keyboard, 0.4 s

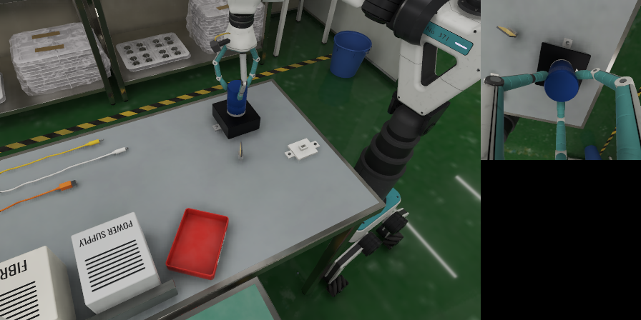R 23 597 742, 0 100 0, -20 0 98, 51, tips 0 -31 199, 28 18 199, -27 16 199. Base. Camera 729, 4 78 63, 100 -5 0

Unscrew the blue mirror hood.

> q25 x15 thumb 0 3 -2 index -2 -4 -3 middle 3 -2 -3
